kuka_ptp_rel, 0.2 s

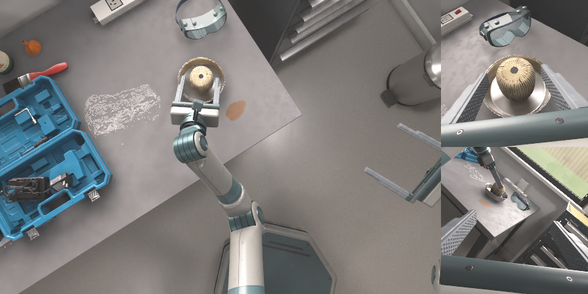R joints 32 21 -16 115 79 -64 128, 627 -28 973, 35 92 -18, 87 -25 42, 128. L joints 37 1 37 107 5 -90 151, 727 499 855, 80 13 -59, 16 -99 0, 90. Torso joints 606. Camera 479 380 1800, 7 2 -100, 22 -98 0

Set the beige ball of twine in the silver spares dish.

R: PTP_REL {A1 -0.03, A2 -0.01, A3 0.00, A4 -0.03, A5 0.01, A6 0.02, A7 -0.06}
L: PTP_REL {A1 0.67, A2 0.69, A3 -0.58, A4 5.02, A5 -0.24, A6 -5.99, A7 1.16}
L: GRIP(121.7)
